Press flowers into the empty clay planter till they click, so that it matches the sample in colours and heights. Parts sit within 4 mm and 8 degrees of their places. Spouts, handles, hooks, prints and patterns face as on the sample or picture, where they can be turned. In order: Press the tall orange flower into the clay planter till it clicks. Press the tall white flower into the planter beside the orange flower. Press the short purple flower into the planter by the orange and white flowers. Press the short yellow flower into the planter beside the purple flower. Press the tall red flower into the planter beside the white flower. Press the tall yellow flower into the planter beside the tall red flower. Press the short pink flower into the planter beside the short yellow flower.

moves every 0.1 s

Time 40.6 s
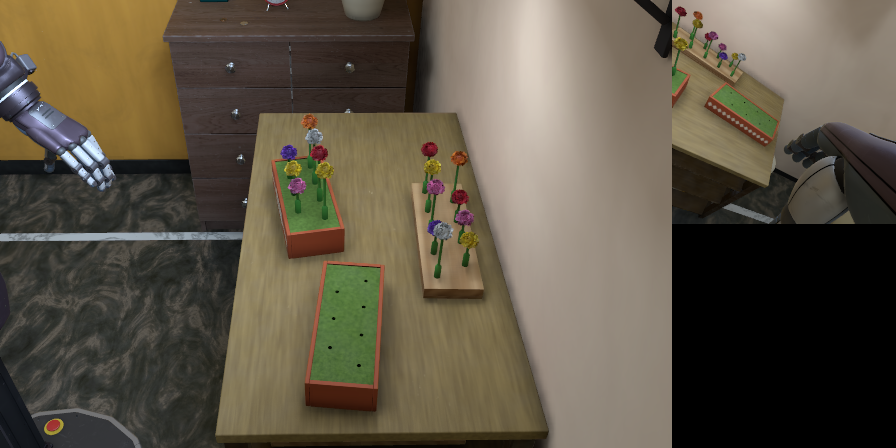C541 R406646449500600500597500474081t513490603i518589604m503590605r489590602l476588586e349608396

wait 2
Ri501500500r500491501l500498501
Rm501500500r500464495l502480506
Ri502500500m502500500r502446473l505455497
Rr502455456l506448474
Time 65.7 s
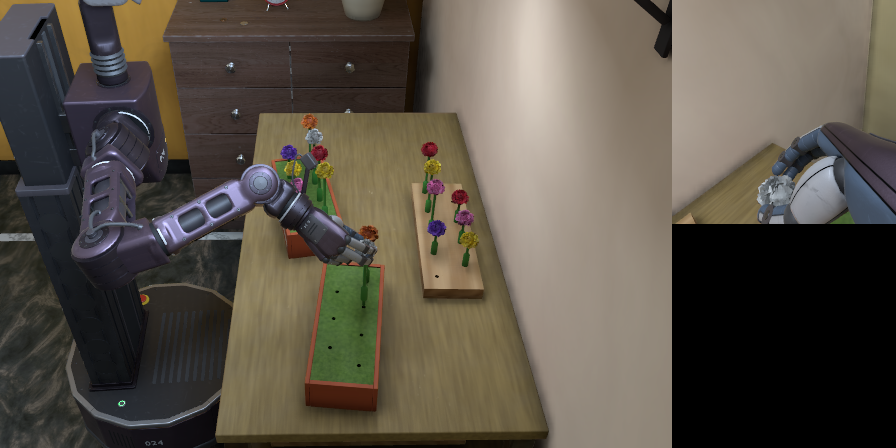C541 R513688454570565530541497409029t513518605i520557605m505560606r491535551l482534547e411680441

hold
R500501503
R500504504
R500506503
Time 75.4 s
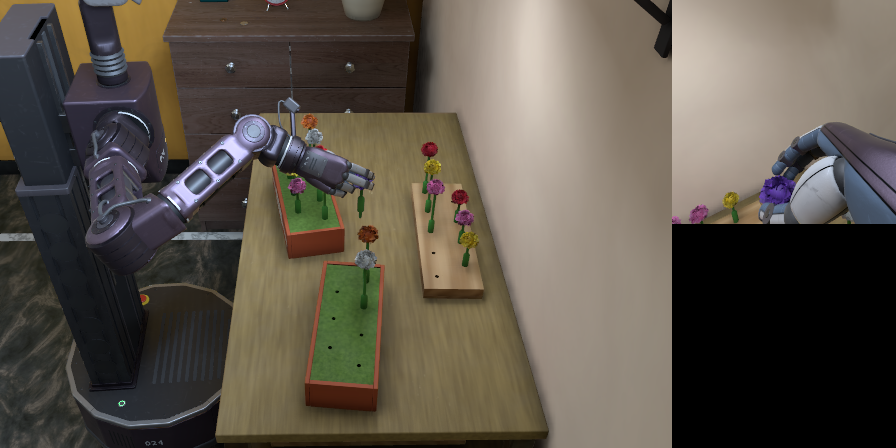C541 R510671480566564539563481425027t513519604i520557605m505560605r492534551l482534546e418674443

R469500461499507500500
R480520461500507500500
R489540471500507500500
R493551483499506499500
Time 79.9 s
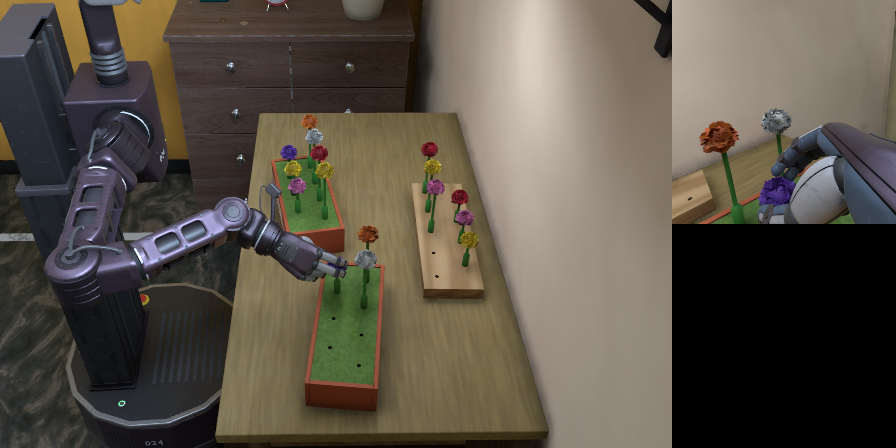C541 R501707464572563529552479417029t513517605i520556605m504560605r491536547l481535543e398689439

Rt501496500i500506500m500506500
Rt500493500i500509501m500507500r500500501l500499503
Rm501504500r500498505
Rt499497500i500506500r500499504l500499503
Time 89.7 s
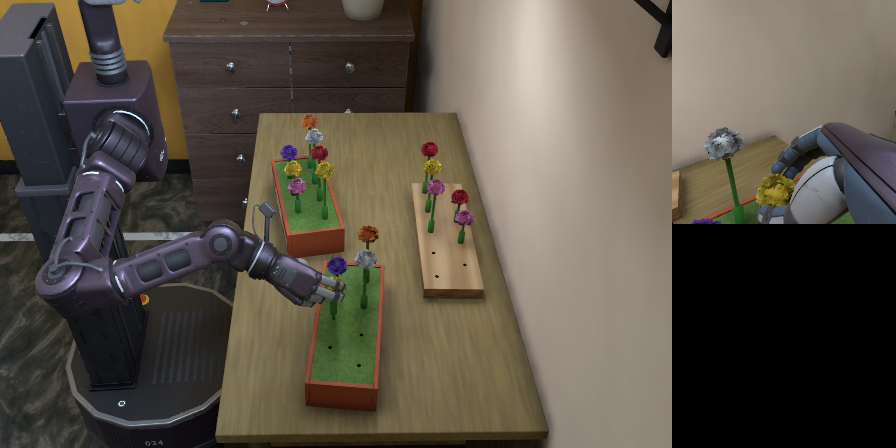C541 R500704447565568535560483421029t513517604i520557605m505560605r492535551l482534546e392697440

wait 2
R500501501t502510498i499495499m500495498
R500503501t503517496i498492498m500492497r500500499l500500499
R500505501t503521495i498490498m500490497r500501498l500501498
R500506502e500506501
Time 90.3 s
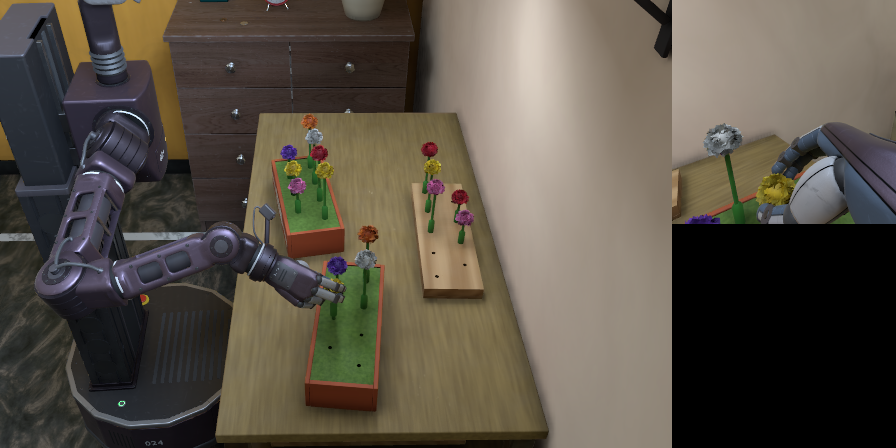C541 R500705447565568535560483422028t514518604i520557605m506560605r492535550l482534545e392697440

R500506502t501520495i499490497r500501498l500501498e500506501
R500506501r500501498e498502500
R500506501e498501500
R500505501
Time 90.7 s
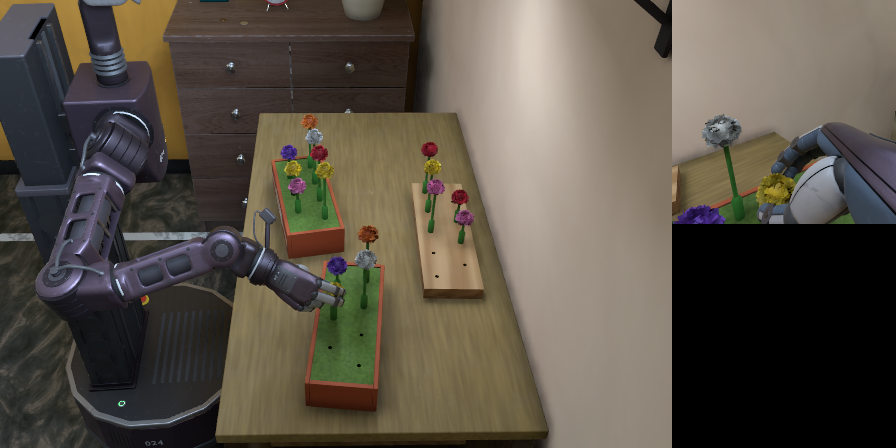C541 R500707447565567535560483422027t514518604i521557605m506560605r492536548l482535543e392698440

R500506501
R500507500
R501509500
R501510500
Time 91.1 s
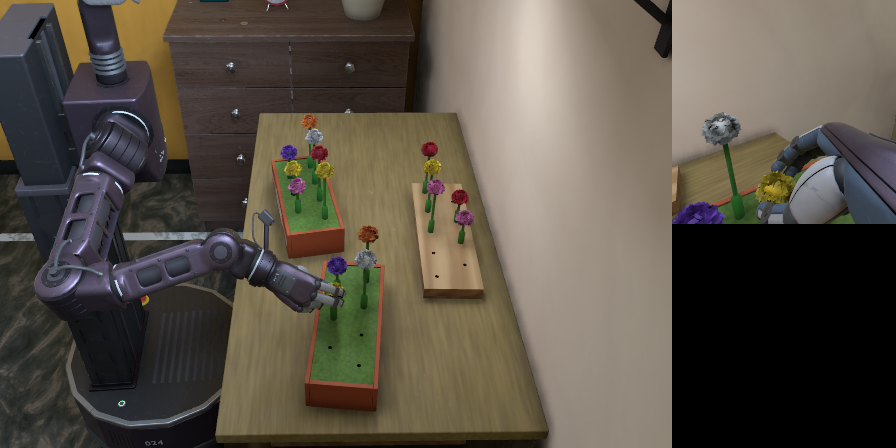C541 R499708447566567535560482422027t515519604i521558605m506560605r492536547l482535543e392699441

R501500500500500500500
R501499501500500501500
R502500501
hold
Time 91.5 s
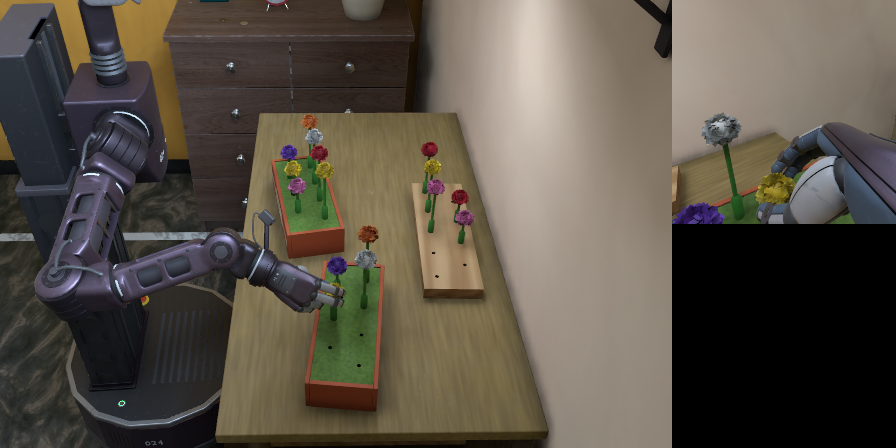C541 R500708447565567535560483422027t514518604i521557605m506559605r492536547l482535543e391699440

hold
hold
R501499501500500501500
R501497501t500515496i498492498m499493497
Rt500505499i499497499m500497499
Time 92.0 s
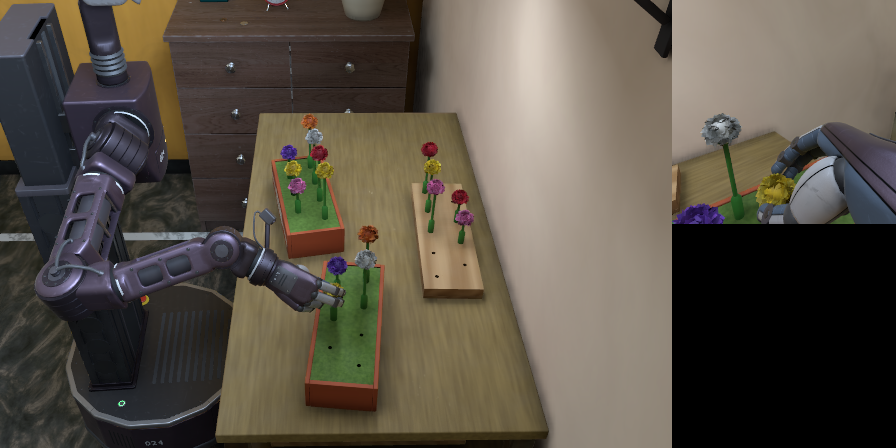C541 R500707447565568535560483422028t513518604i520557605m505559605r492536547l482535543e392698440

Rt501499500i500501500m500501500
R500498501t501498500i501504500m501504500
Rt501496500i501506500m501506500
Rt500494500i500510500m500508500r500500501l500500502
Rm499505500r500497503l500498504
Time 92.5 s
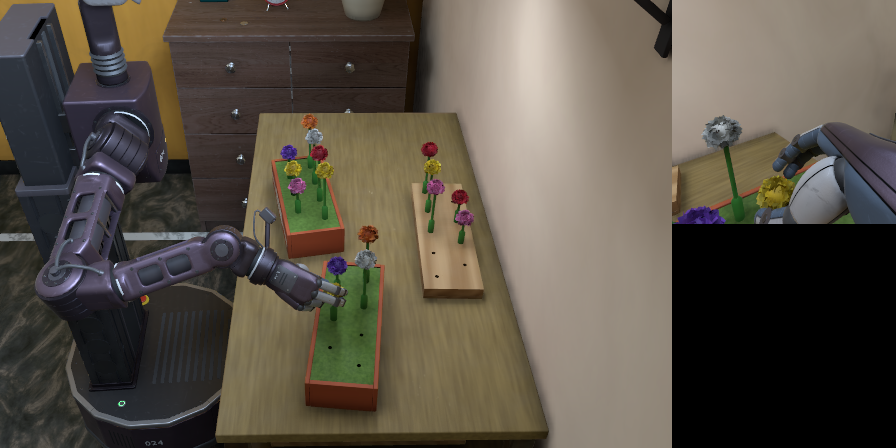C541 R500707447565568535560483422038t514513605i521563605m506565605r492536548l482535544e392698440

Rt499498500i499505500r500498505l500499503
Rr500499503l501498503
Rr500500502l501499503
Rr500500502
R500499501
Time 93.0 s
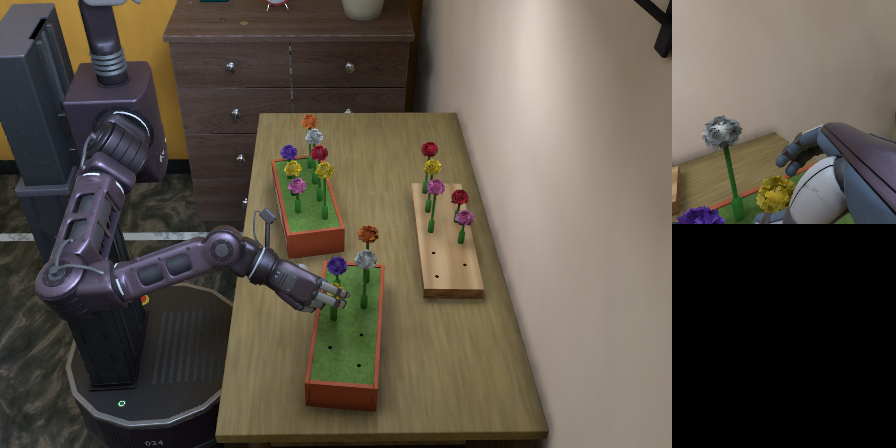C541 R500707447565568535560483422044t513511605i520568605m505568605r492534552l482533549e392698440

R500497501l500500501
R500488501r500500502
R501477502l500500501
R504464508500500501500
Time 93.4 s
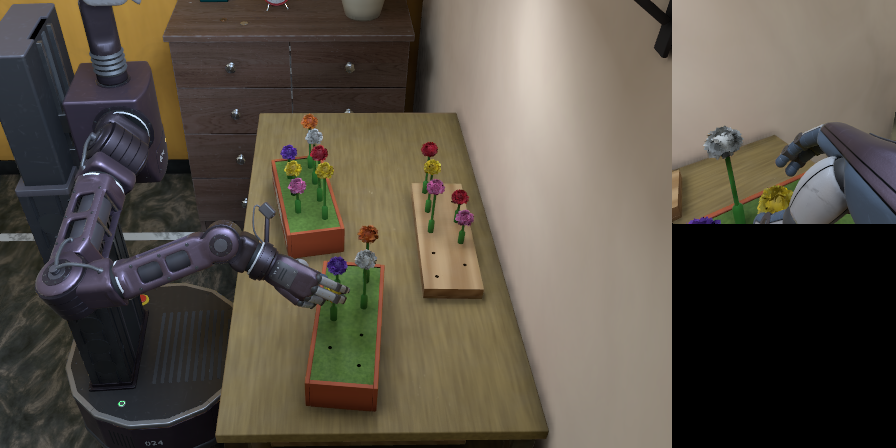C541 R500703447565568535560483422044t513511605i520568605m505568605r492534555l482533550e393697440

R508457516
R515460529500500502500
R521469541500500503500
R525480549500499504500
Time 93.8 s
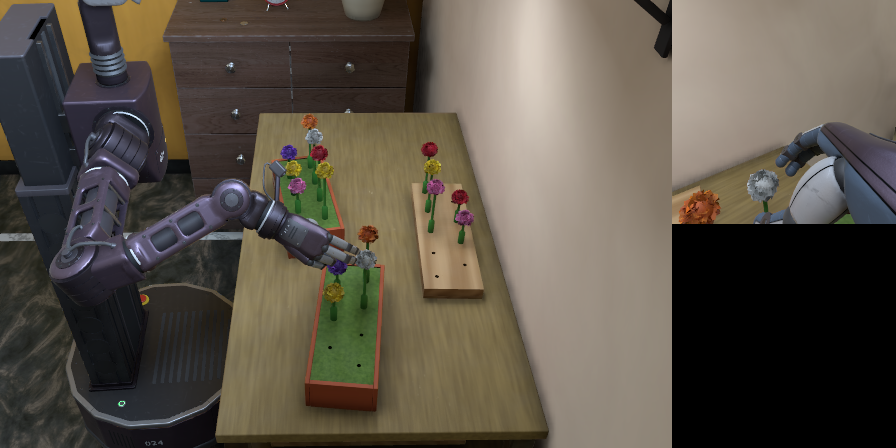C541 R505688457563569535560485422044t513511605i520568605m505568605r492534555l482533550e403686439

R526488551500499504500
R526492552500500504500e541461513
R526493552500500504500e541461517
R526493552500500504500e541462522
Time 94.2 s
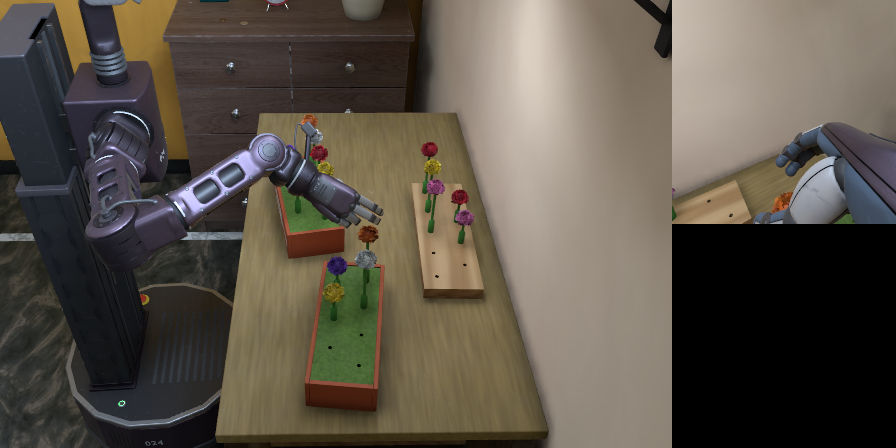C541 R514684475559572535561488422044t513511605i520568605m505568605r492534555l482533550e420670444

R526494553500499504500e542466527
R526494552500500504500
R526494553500500504500
R526497552500499505500
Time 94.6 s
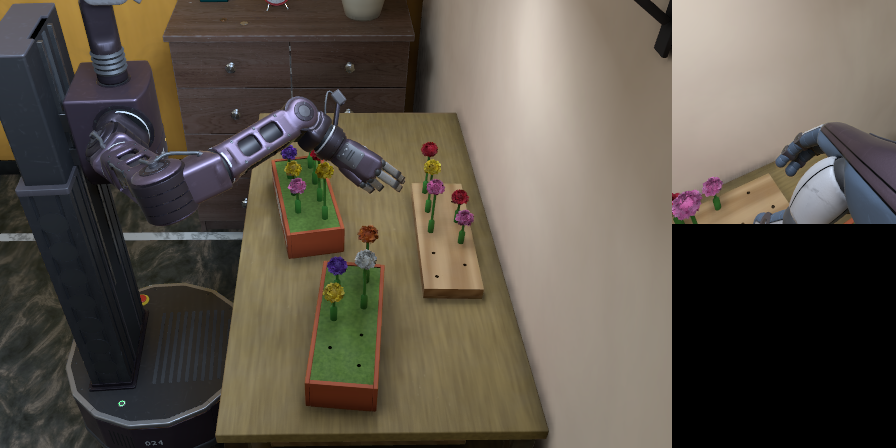C541 R526682498554576536562492422044t513511605i520568605m505568605r492534555l482533550e437658456

R526499552500499504500
R525502552500500504500
R524505552500500504500e532489546
R524508552500500504500e530493548
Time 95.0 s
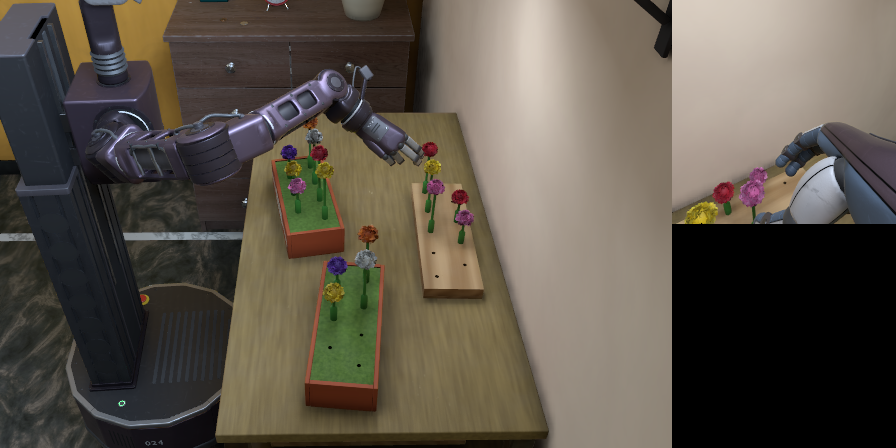C541 R537683518549580536563497422044t513511605i520568605m505568605r492534555l482533550e452652474

R524510551500499503500e528498548
R524511551500499502500
R523513548500500502500
R520514543500500502500
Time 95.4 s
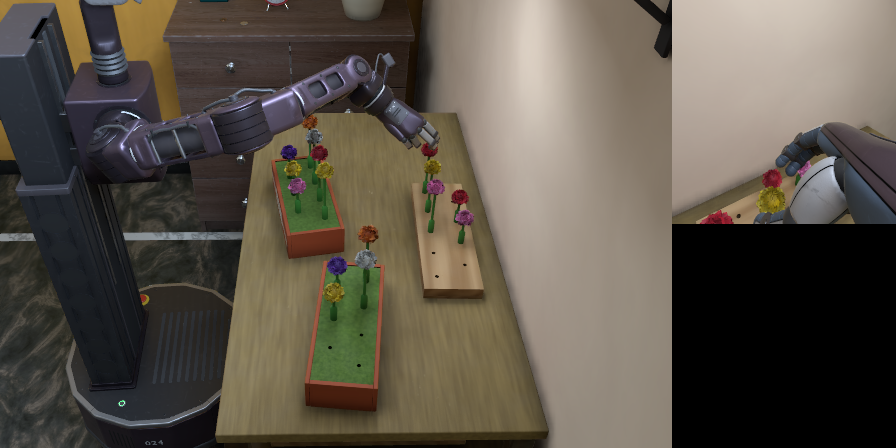C541 R547688538545582536563500423044t513511605i520568605m505568605r492534555l482533550e463652494

R516513536
R512512527
R507511518
R503507509500500500500
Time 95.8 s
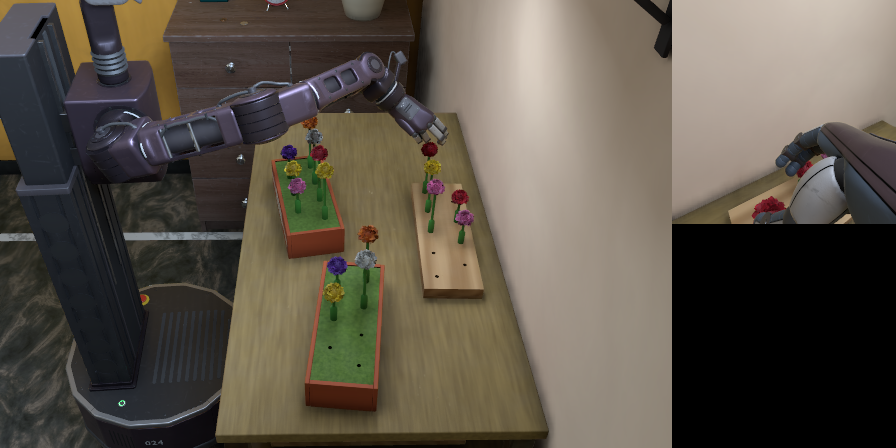C541 R552693550544582536564501423044t513511605i520568605m505568605r492534555l482533550e467657506

hold
hold
hold
R499499501
R499500501
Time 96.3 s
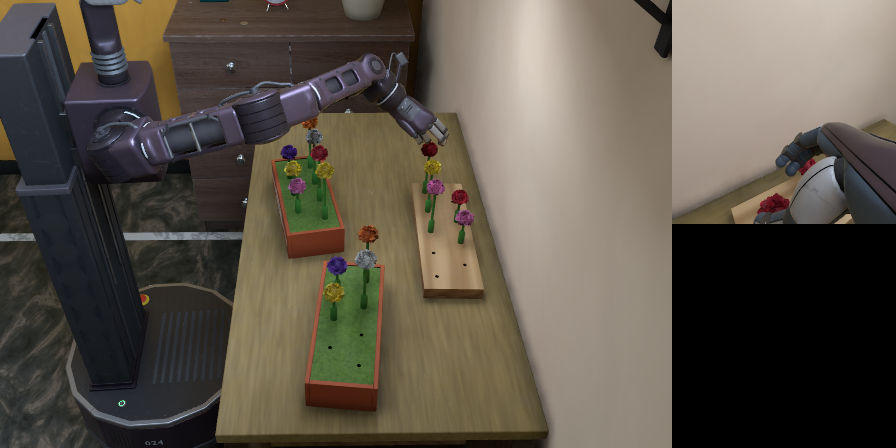C541 R553694550544582537563501423044t513511605i520568605m505568605r492534555l482533550e468657507

R499508502
R499516502
R499520502
R499517501t500505500i500495500m500495500
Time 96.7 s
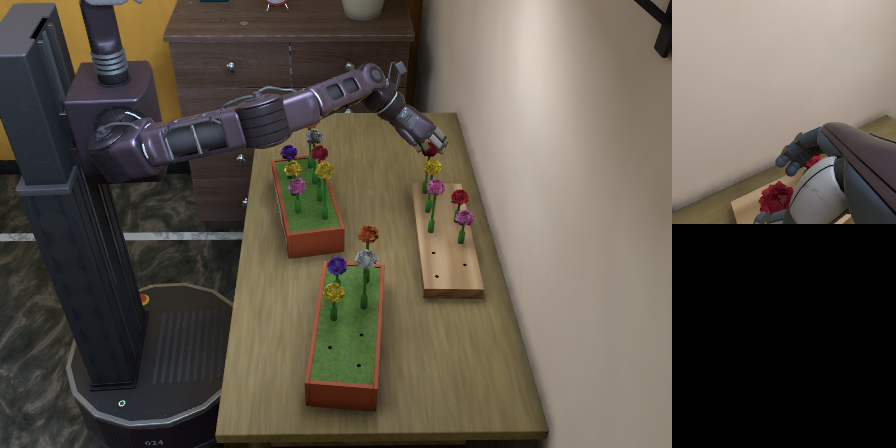C541 R553700551543582537564501423044t513511605i520568605m505568605r492534555l482533550e468660507

R499511501
R499507500t500505500m500495500
Rt500504499i500499500m500499499l500500499
Rt499500500m501500500l500501500
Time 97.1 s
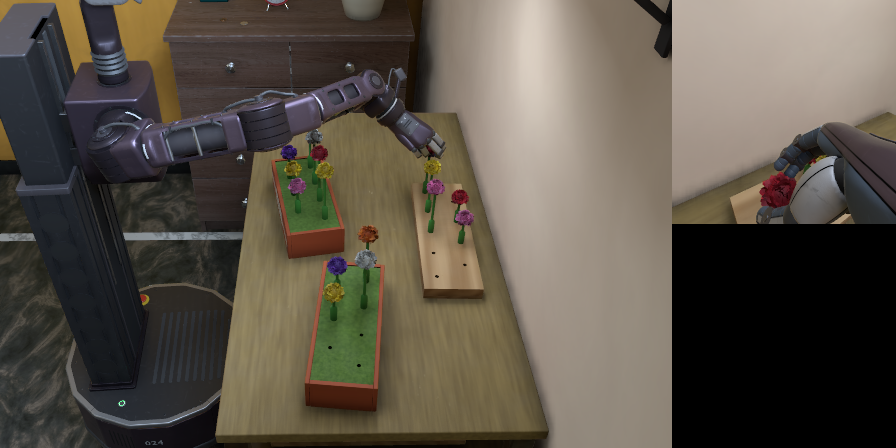C541 R553703551544582536564501423034t513516604i520563605m505563605r492534555l482533550e469661507

R499499501t500504500i500498500m500498500r500500499l500500499
Rt500503500r500500498l500500498
Rl500500498
R499497501t500504499i500498500m500496499r500500498l501500498
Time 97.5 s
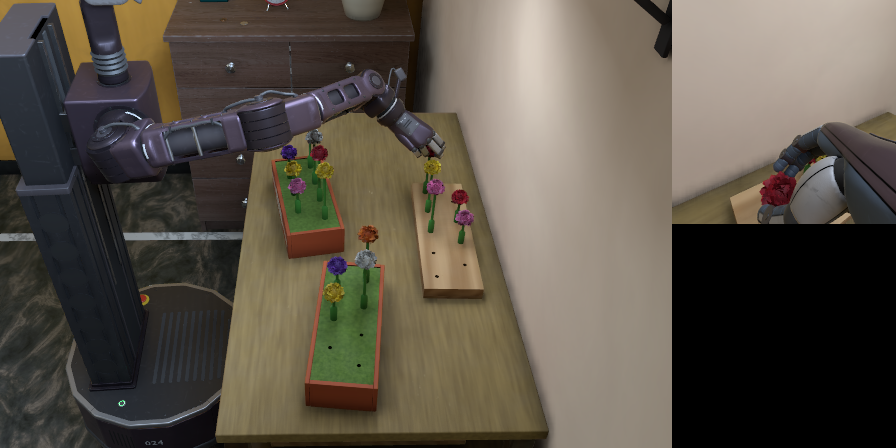C541 R553703551544582536564501423032t513518604i520561605m505562605r492534553l482533548e469661507

R499493501r499500498l500501498
R499487501
R498482501i500499500r500501499
R498478501r500501499
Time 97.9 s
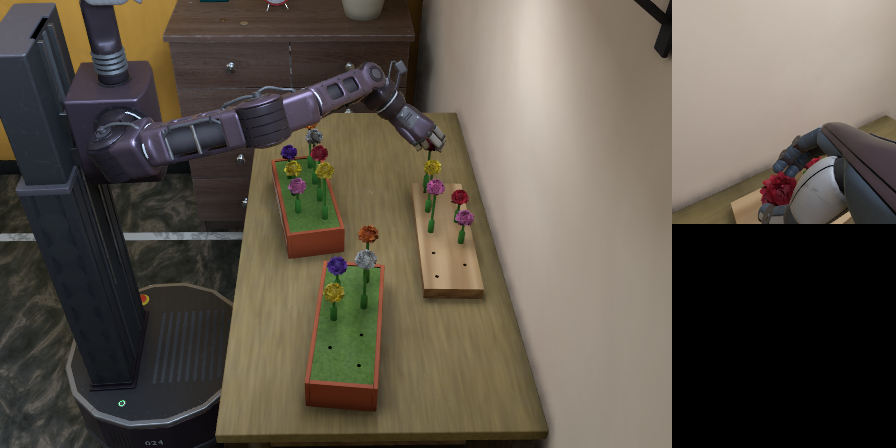C541 R553698551543582536563501423030t513518604i520560605m505562605r492534551l482534546e468659507

R499475501
R499479501
R499489501
hold
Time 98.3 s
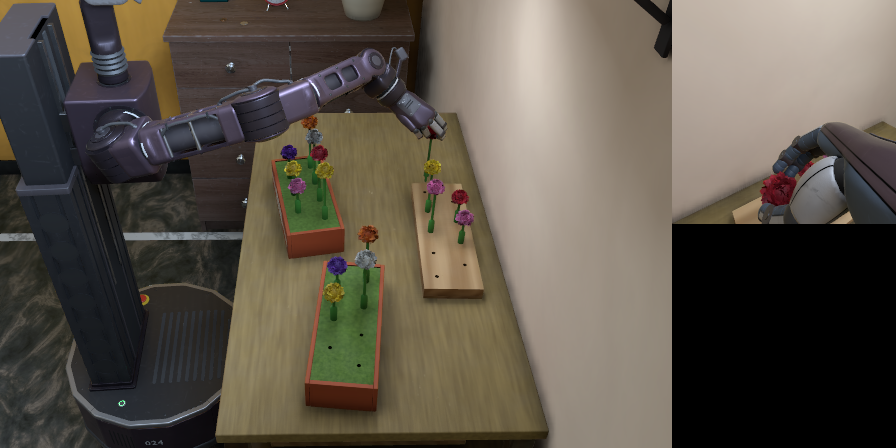C541 R553691551543582536564501423030t513518604i520559605m505562605r492535551l482534546e467656508

hold
hold
R499488501
R499475501
R498458500500500499500
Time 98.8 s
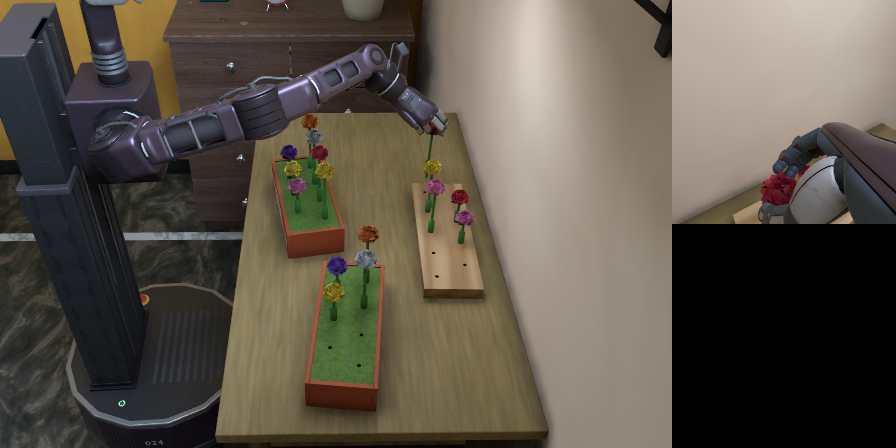C541 R553687551544582537564501423029t513519604i520559605m505562605r492535551l482534546e467655508

R497449496
R494445487
R490449478e485473493
R486457465e480470480
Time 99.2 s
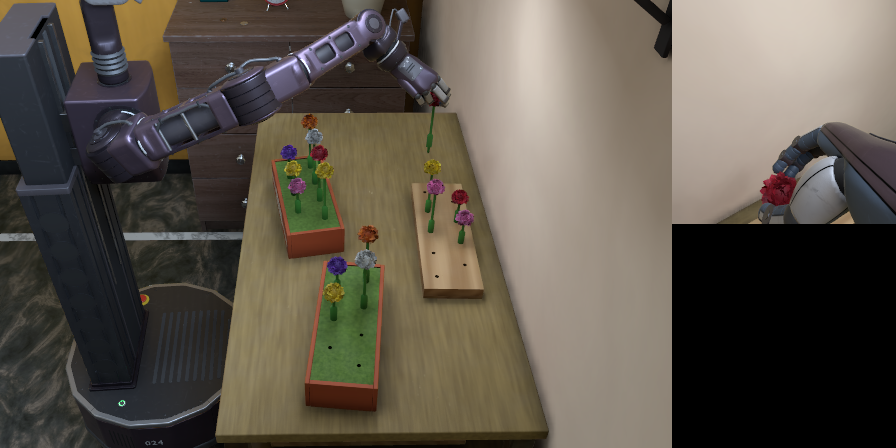C541 R551667546544582537564500423029t513519604i520559605m505561605r492535551l482534546e463646508

R483466456e478474468
R481476449e479483458
R480484447499500500500
R479487446
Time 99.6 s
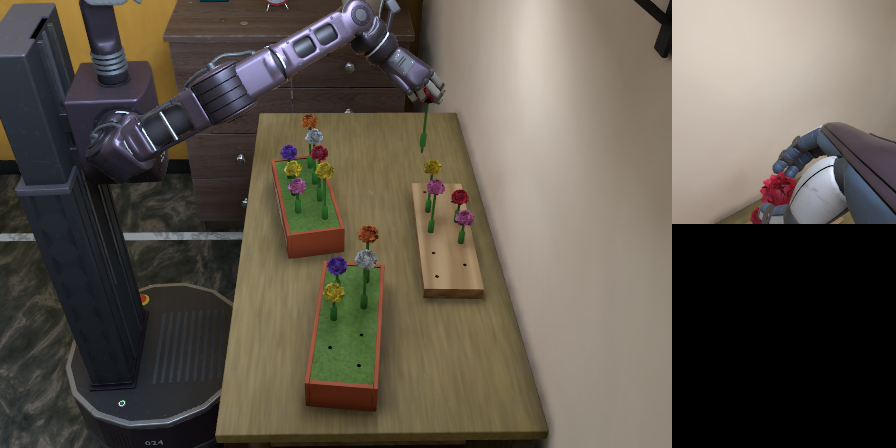C541 R544657526544582536563500423029t513519604i520559605m505561605r492535551l482534546e454638493

R479487447
R479487447
R479487446
R479488446
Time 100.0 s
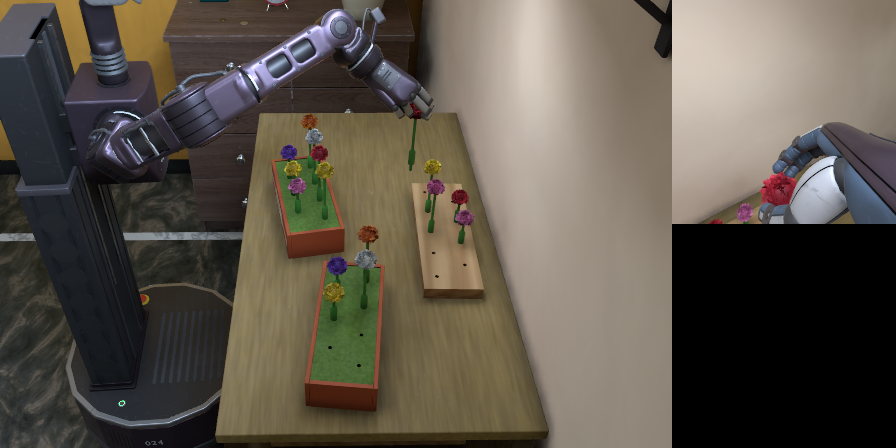C541 R536652504544582536563499423029t513519604i520559605m505561605r492535551l482534546e445639476

R479489447
R479492446t499503500
R479494445e477510472
R480496445e478511474
